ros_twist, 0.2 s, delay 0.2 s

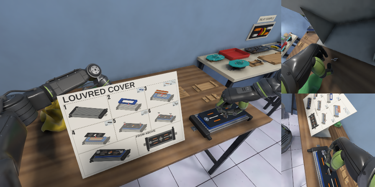R 543 -199 121, 1 7 -100, 7 100 7, 0, tips 18 38 106, 20 51 108, 6 45 63, -10 42 56, -22 42 51. L 519 253 37, -1 -8 -100, -4 100 -8, 12, tips 17 -27 107, 18 -66 108, 6 -43 74, -10 -40 66, -21 -39 59. Base. Camera 105 24 528, 73 22 -64, 28 -96 0

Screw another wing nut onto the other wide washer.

right_twist: {linear: {x: 0.000, y: 0.000, z: 0.000}, angular: {x: 0.00, y: 0.00, z: 0.00}}
right_gripper: {position: 0.000}
right_thumb: {thumb_x: 0.000, thumb_y: 0.000, thumb_z: 0.000}
right_index: {index_x: 0.000, index_y: 0.000, index_z: 0.000}
right_middle: {middle_x: 0.000, middle_y: 0.000, middle_z: 0.000}
right_ring: {ring_x: 0.000, ring_y: 0.000, ring_z: 0.000}
right_little: {little_x: 0.000, little_y: 0.000, little_z: 0.000}
left_twist: {linear: {x: 0.000, y: -0.022, z: -0.047}, angular: {x: 0.00, y: 0.00, z: 0.00}}
left_gripper: {position: 0.012}
left_thumb: {thumb_x: 0.000, thumb_y: 0.000, thumb_z: 0.000}
left_index: {index_x: 0.000, index_y: 0.000, index_z: 0.000}
left_middle: {middle_x: 0.000, middle_y: 0.000, middle_z: 0.000}
left_ring: {ring_x: 0.000, ring_y: 0.000, ring_z: 0.000}
left_little: {little_x: 0.000, little_y: 0.000, little_z: 0.000}
cmd_vel: {linear: {x: 0.000, y: 0.000}, angular: {z: 0.00}}
